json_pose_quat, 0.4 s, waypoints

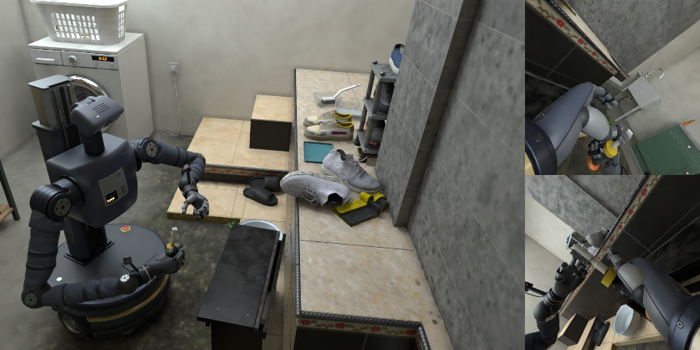R 412 -1 534, -19 97 12, 98 18 13, 0, tips 67 96 77, 22 48 90, 5 40 84, -11 41 79, -29 45 70. L 434 65 654, 22 -98 0, -98 -22 0, 37, tips 15 -21 124, 24 -72 125, 7 -72 125, -10 -41 66, -21 -39 60. Base. Camera 1162 -878 1564, -36 77 -53, 89 46 6
{"right": {"position": [0.412, -0.001, 0.534], "rotation": [0.547, -0.385, -0.538, -0.513], "gripper": 0.000, "thumb": [0.067, 0.096, 0.077], "index": [0.022, 0.048, 0.090], "middle": [0.005, 0.040, 0.084], "ring": [-0.011, 0.041, 0.079], "little": [-0.029, 0.045, 0.070]}, "left": {"position": [0.434, 0.065, 0.654], "rotation": [0.442, 0.551, -0.443, 0.553], "gripper": 0.037, "thumb": [0.015, -0.021, 0.124], "index": [0.024, -0.072, 0.125], "middle": [0.007, -0.072, 0.125], "ring": [-0.010, -0.041, 0.066], "little": [-0.021, -0.039, 0.060]}, "base": [0.000, 0.000, 0.000]}

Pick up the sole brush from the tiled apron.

{"right": {"position": [0.412, 0.000, 0.571], "rotation": [0.547, -0.385, -0.539, -0.512], "thumb": [0.064, 0.096, 0.080], "index": [0.022, 0.047, 0.086], "middle": [0.005, 0.040, 0.077], "ring": [-0.011, 0.040, 0.074]}, "left": {"position": [0.435, 0.065, 0.692], "gripper": 0.036, "thumb": [0.016, -0.021, 0.124], "little": [-0.021, -0.039, 0.059]}}
